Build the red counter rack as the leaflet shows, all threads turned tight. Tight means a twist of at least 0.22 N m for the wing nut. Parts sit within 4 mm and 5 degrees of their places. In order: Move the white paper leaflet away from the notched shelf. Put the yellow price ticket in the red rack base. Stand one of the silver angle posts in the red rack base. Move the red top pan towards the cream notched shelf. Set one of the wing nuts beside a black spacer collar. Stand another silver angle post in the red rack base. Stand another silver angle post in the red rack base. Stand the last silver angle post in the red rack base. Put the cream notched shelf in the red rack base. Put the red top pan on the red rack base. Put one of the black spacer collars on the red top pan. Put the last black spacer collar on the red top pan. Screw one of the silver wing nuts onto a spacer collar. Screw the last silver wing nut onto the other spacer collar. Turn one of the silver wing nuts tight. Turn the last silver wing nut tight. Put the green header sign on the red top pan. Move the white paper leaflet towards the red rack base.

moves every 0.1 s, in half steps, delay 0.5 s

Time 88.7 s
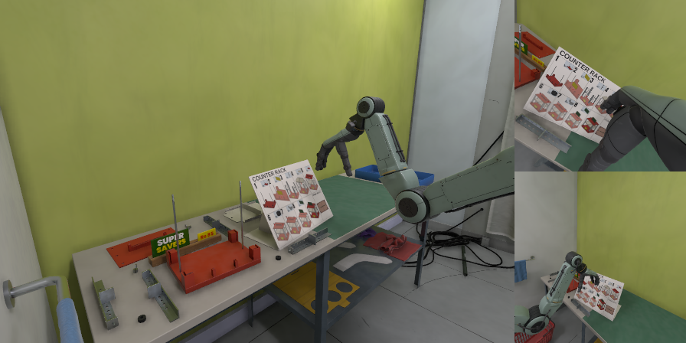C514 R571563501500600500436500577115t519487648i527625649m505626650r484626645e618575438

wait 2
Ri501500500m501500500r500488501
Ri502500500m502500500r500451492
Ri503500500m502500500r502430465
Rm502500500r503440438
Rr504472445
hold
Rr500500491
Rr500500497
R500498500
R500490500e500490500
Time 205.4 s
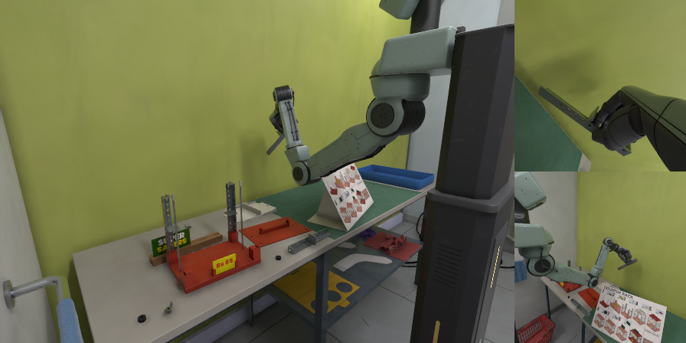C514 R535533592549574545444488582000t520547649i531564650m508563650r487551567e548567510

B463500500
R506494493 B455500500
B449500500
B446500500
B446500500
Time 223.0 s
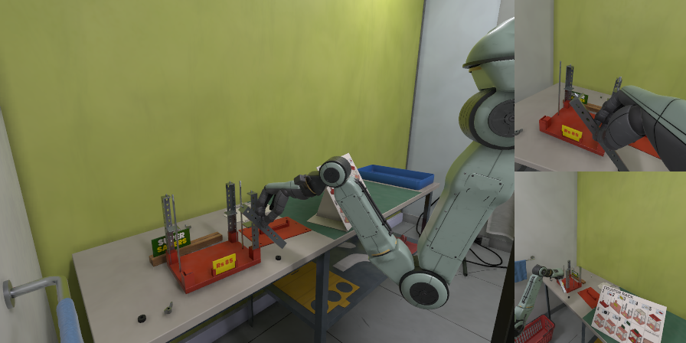C514 R500584434450586489445478581000t519548648i530566650m508565650r487552568e600609395

R389492490466496532500
R408512495472498527500
R433528498479500520500
R465534500488500512500
R488532500
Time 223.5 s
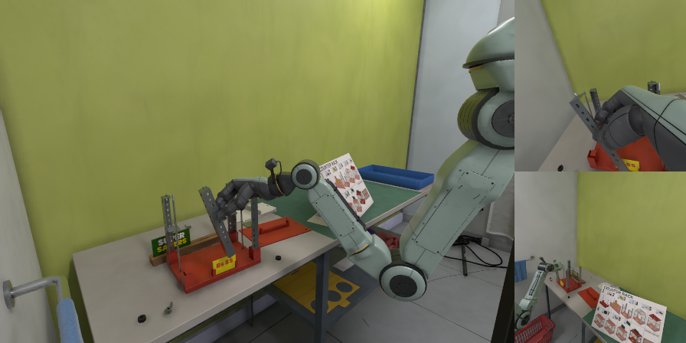C514 R469573423428559464447487584000t519548648i530566650m507565650r487552568e588606397

R498520501
R500508500
hold
hold
hold
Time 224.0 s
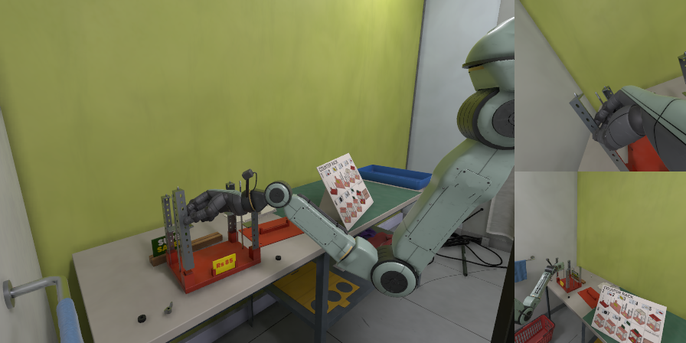C514 R450576421421539453447494585000t519548648i530566650m507565650r487552568e583604399

R502500499499502503500
R503500498500504504500t501514495m500491496r500500499
R503502498502504503500
R503502498503504505500
R502504499
R501508502
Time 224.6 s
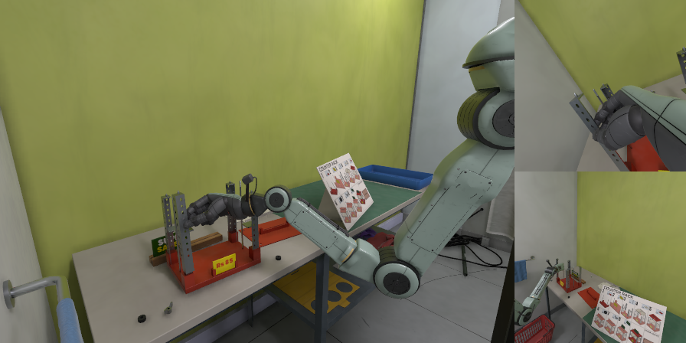C514 R450579421420538453447494585000t519548648i530566650m507565650r487552568e584604398

R501510502
R501510502
R500510500
R500514500500500500500
R500500500
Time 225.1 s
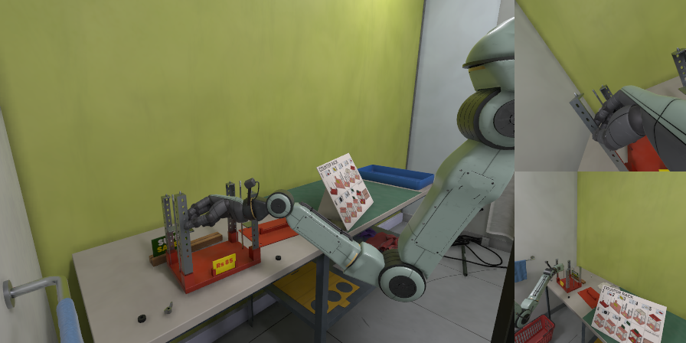C514 R451580421417536456450491586000t519548648i530566650m508564650r487552567e587605396

hold
hold
hold
hold
hold
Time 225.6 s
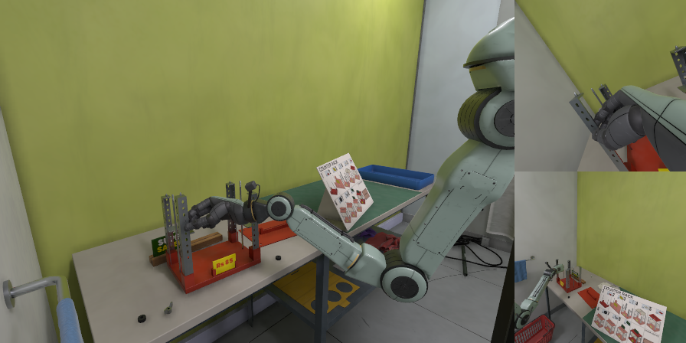C514 R451581421417535456450490586000t520548648i530566650m508564650r487552567e588606396

hold
R500494500t499514495i499494498m499492495
R500490500
R500490500
hold
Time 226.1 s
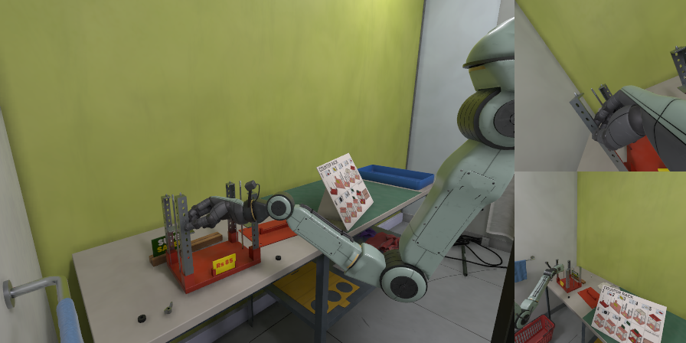C514 R451581421417535456450491586000t520548648i530566650m508564650r487552567e587606396

hold
R500498500
hold
hold
hold
R500500500499498503500
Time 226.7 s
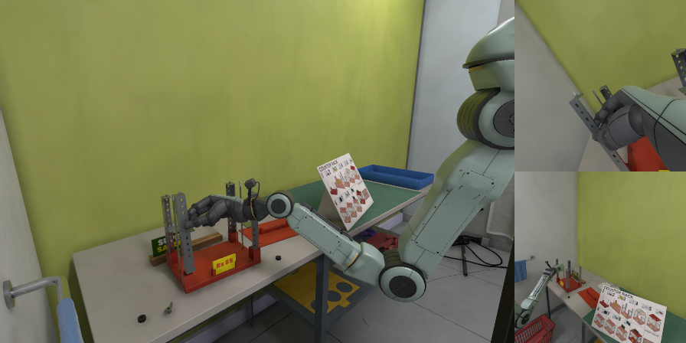C514 R451580421417535456450491586000t519548648i530566650m508564649r487552567e587606396

R500500500500498504500
R500502500501498506500
R500502500501496506500
R501506502
R500510500
R500510500
R502510499
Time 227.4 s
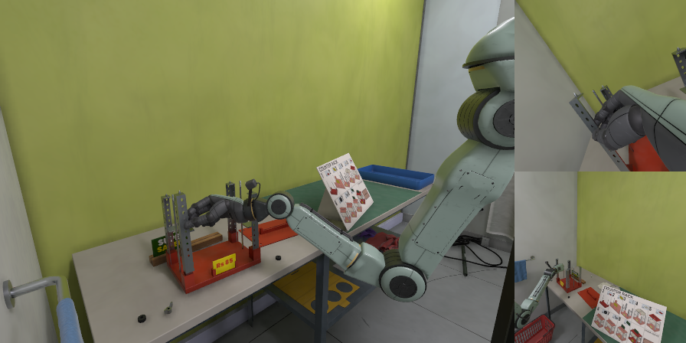C514 R451579421417534455450490586000t519548648i530566650m508564649r487552567e587606397

R502510499
R500508500
R500508500
R500510500
R500510500
